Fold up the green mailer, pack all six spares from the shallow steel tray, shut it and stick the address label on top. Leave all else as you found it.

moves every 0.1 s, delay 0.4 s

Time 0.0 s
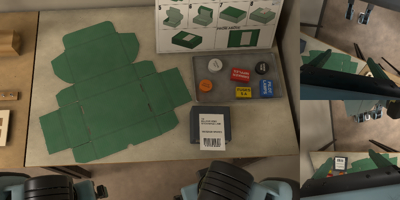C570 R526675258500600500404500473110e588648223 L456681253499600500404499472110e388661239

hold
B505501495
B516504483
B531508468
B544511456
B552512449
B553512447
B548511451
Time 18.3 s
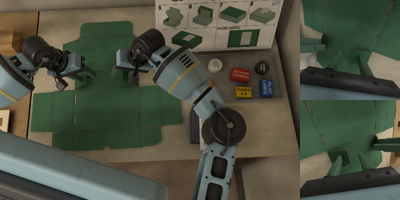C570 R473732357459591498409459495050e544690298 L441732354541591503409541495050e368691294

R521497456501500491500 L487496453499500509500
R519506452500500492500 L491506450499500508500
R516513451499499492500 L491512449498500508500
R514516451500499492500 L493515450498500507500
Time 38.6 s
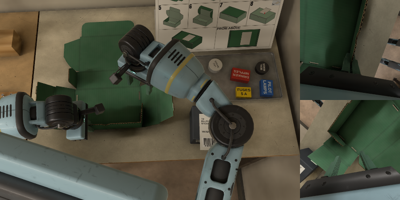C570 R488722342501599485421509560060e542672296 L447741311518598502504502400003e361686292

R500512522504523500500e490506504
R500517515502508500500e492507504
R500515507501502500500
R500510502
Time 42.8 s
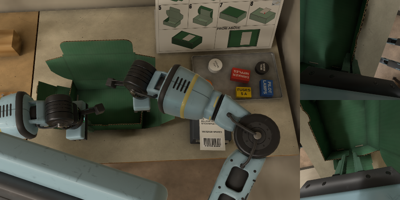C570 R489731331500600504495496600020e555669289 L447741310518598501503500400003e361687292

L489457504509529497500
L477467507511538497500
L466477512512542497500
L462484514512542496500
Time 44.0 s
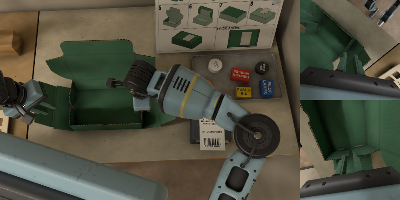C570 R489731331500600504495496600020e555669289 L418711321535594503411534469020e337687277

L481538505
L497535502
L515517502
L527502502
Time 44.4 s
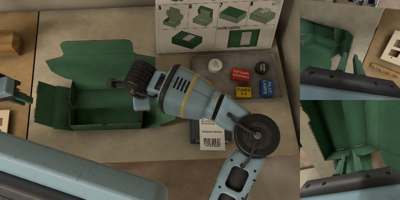C570 R489731331500600504495496600020e555669289 L400716327538593501407538498020e330693271

L530497502e514495515
L530495502500500499531
L530492502500500497500
L531493501500500497540
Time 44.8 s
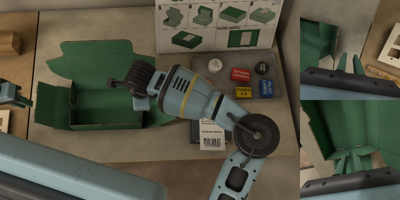C570 R489731331500600504495496600020e555669289 L400727328538593501407538498020e330697271

L534501502500500498535
L527503502
L513503501
hold
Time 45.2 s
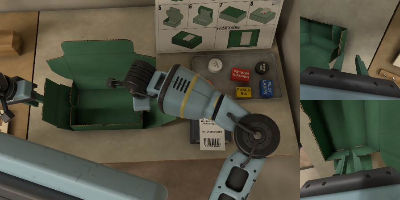C570 R489730331500600504495496600020e555668289 L412724328539592501408539498041e336695277

hold
R501508498499500500496
R501508497 L501501501
hold
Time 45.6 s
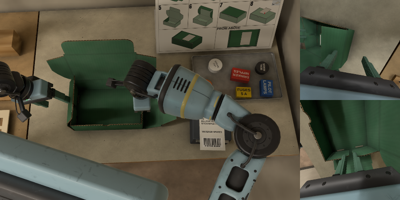C570 R489731331500600504495496600020e555668289 L423724328541591501409541498076e342696282

hold
hold
hold
hold
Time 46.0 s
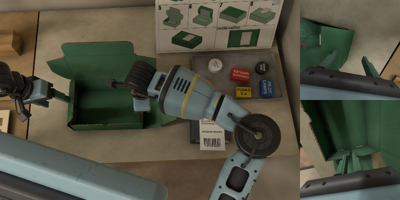C570 R489731330499600504495496600016e556669289 L423724328541591501409541498076e342696282

L516505501500500497500
L531510502500500495492
L529512502
L520510502500500499483
L515508501500500501500
L511509501500500505492
L507512501499500512500e516490510
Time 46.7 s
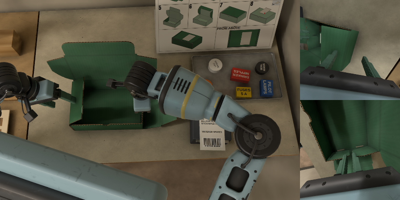C570 R489731330500600504495496600015e556669289 L429726328545590501411545498071e345698284

L500519501499500518496e520487512
L496527500499500523500
L493530500499500526479
L492518500499500521500
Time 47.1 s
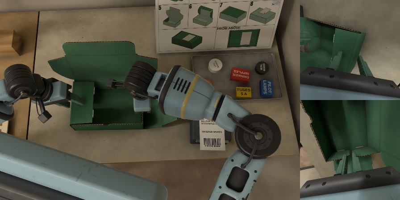C570 R489731330500600504495496600015e556669289 L437729329543590501410543498046e350699287

L493503501499500513472
L496500501500500506500
hold
hold
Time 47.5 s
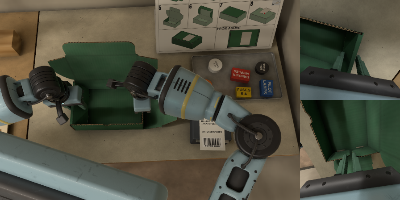C570 R489731330499600504495496600015e556669289 L436739329512599500401512498028e361695292

hold
L499506501
L499511501
L499514501
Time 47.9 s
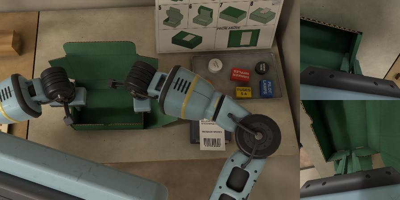C570 R489731330499600504495496600015e556669289 L434740329500600500400500499009e365692294

L499517501
L499519501
L499521501500499500500
L499524501
L499526501
hold
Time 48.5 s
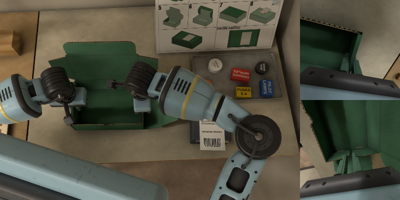C570 R489731330499600504495496600015e556669289 L434740329500600500400500499009e365693294

hold
hold
hold
L499513501
L499502501500499500515
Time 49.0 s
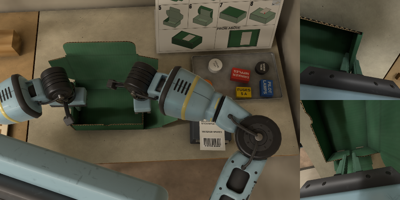C570 R489731330499600504495496600016e556669289 L434740329500600500400500499009e365693294

L499500500500499500505
L500499500
hold
L500499501
L501498501
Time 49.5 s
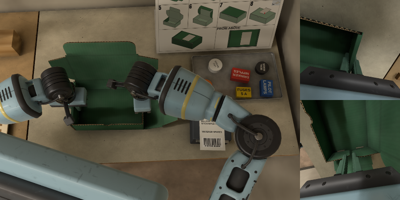C570 R489731330499600504495496600015e556669289 L434740329500600500400500499016e365693294

L502497501
hold
L501499500500500500503
L500499500500500500487
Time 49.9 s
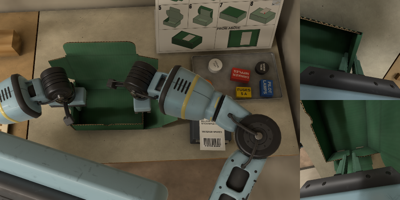C570 R489731330499600503495497600015e556669289 L434740329500600500400500498014e364692294

hold
hold
hold
L500502501
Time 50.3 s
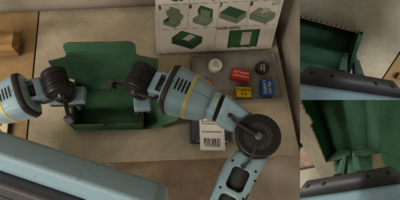C570 R489731330500600503495497600015e556669289 L434739329500600500400500498017e365692294

L500509501
L500516501
L500518501
L500519501
L500520501
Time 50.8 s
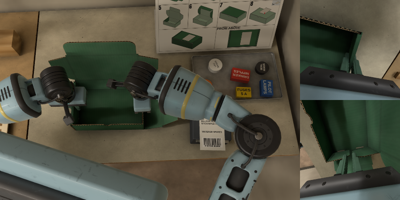C570 R489731330499600503495497600015e556669289 L434739329500600501400500498008e365692294

L500521501
L500522501
L500523501
L500524501
L500525501
L500526501
hold
L500527501
L500528501
L500529501
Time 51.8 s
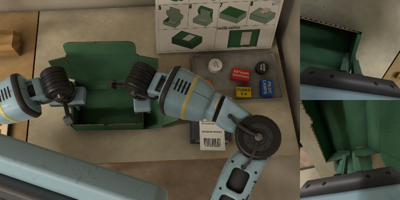C570 R489731330499600504495496600016e556669289 L434739329500600501400500499008e365692294

L500530501
hold
L500531501
hold
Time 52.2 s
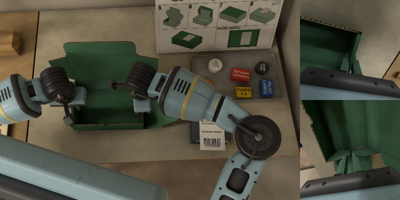C570 R489731330499600504495496600015e556669289 L434739329500600501400500499009e365692294

hold
hold
L500517500
L500505500
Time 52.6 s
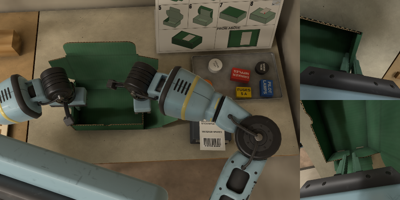C570 R489731330499600504495496600015e556669289 L434739329500600502400500499009e365692294

L500503500
L500502500
hold
hold
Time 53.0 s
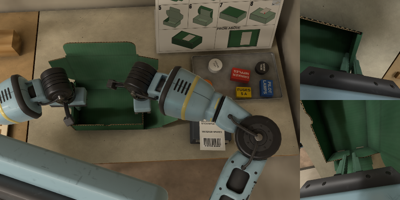C570 R489731330499600504495496600016e556669289 L434739329500600502400500499009e365692294

L500502500498499499506
hold
hold
L500503500
L500509500
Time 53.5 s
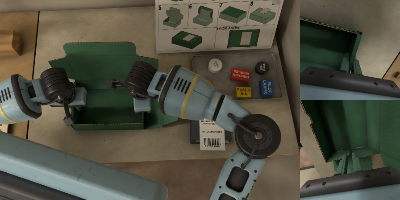C570 R489731330499600503495497600016e556669289 L434739329500600502400500499009e364692294

L500515500
L500517500
L500518500
L500518500
L500518500
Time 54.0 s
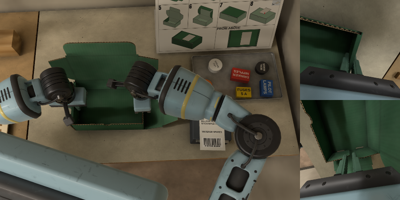C570 R489731330499600504495496600015e556669289 L434739329500600502400500498009e364692293

L500518500
L500518500
L500519500
L500520500
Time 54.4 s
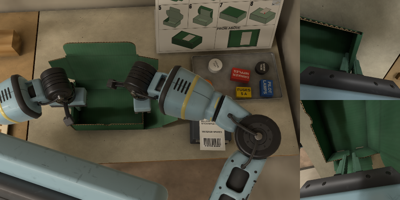C570 R489731330499600504495496600015e556669289 L434740329500600501400500499010e364693294

L500521500
L500522500
L500523500
L500520500
L500518500
hold
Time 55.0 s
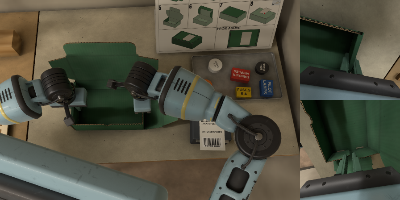C570 R489731330499600504495496600015e556669289 L434741329500600502400500498010e364693294

hold
R500506500497500499500 L500515500498499500504
R500506499494500499500
R499506499493500500500
R500506498492500500500
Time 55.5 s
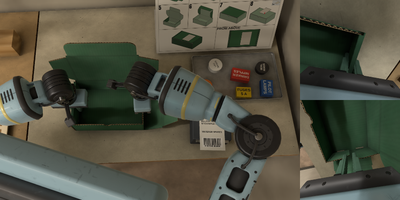C570 R489731330499600503495497600016e556669289 L434743329500600501400500499010e364694294

R500506498492500500500
R500506498493500499500
hold
R500505499498499500500
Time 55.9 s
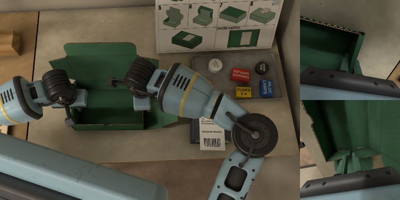C570 R489731330500600497495503600016e554670290 L434743329500600501400500499009e364694294

R500505499 L500516500
L500517500
L500518500
L500520500
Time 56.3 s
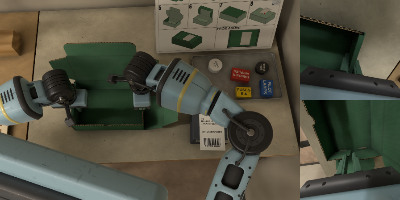C570 R489731329500599489495510599015e552671291 L434743329500600501400500499009e364694294

hold
L500521500
L500522500
L500522500
hold
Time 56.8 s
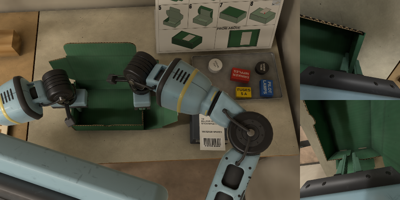C570 R489731329500599489494511599016e553671291 L434743329500600501400500499010e365695294

L499519500
hold
hold
R500499500
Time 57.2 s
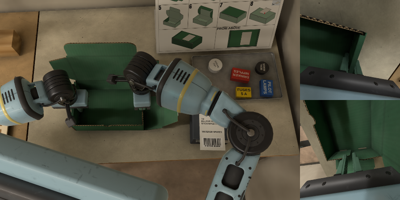C570 R489731329500599489494511599016e553671291 L434744329500600501400500499010e365695294

R501493501500501499500
R502490504506503500500
R503491506511505500528
R502495504508504500500
R500499503503501500500
hold
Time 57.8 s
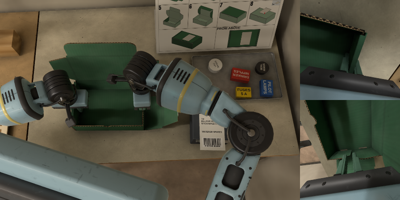C570 R489730329500599489495511599016e553670291 L434744329501600501400501499009e364695294

R500502502
hold
hold
R500505502
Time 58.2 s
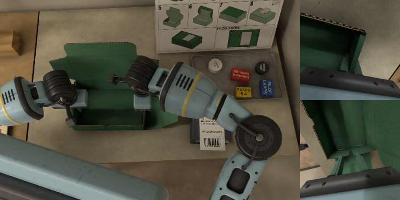C570 R490727330500600501500499600044e555668289 L434744329501600501400501499009e364695294

R500509502
R500511502e500500500
R500510502
R500510502
R500512502499500500494
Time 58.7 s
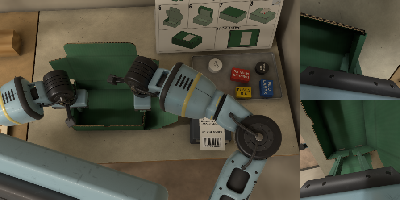C570 R490728330500600500500500600044e556668289 L434744329501600501400501499009e364695294

R500513502
R500514502
hold
R500515501
R500514502499501500494
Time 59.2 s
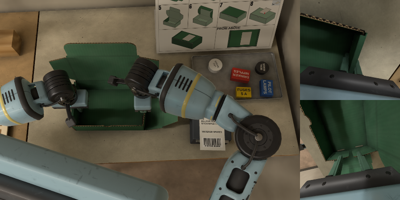C570 R490729330500600501500499600044e555668289 L434744329500600501400500499009e365695294

hold
R500513503500500500494
hold
R500512505
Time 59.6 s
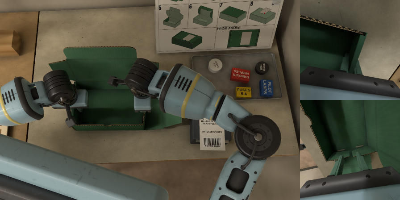C570 R490730330500600500500500600034e555668289 L434744329500600501400500499009e365695294

hold
hold
hold
R500512505502501500503
